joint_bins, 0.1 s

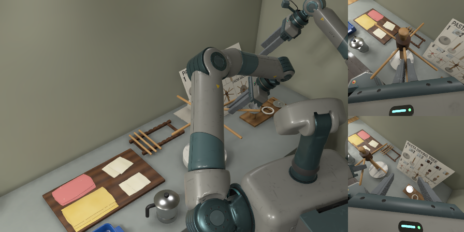R joints 98 47 -61 75 -79 90 -20, 733 -310 415, 37 49 -79, 80 -60 0, 85. L joints 125 -15 -112 83 -76 95 155, 577 -95 277, 38 47 -80, 89 -42 17, 9. Torso joints 653. Base. Camera -448 525 1156, 74 -27 -61, -35 -94 -1

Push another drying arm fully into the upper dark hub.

128 128 128 128 128 128 128 168 128 130 127 130 127 127 128 0 128 128 128 128
